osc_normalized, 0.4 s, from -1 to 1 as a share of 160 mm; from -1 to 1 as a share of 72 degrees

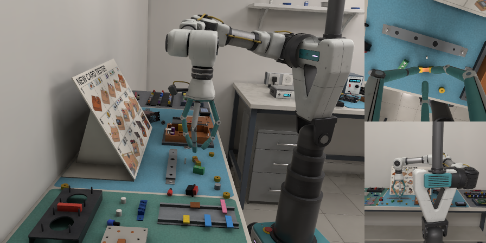R 514 167 59, 0 0 -100, -44 -90 0, 29, tips 0 -21 200, 18 10 199, -18 10 199. Base. Camera 739 961 398, -21 -93 -31, -98 20 6

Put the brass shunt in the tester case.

[0.006, -0.007, -0.173, 0.000, 0.000, 0.000, 0.67, 0.000, 0.000, 0.000, 0.000, 0.000, 0.000, 0.000, 0.000, 0.000, 0.000, 0.000, 0.000]
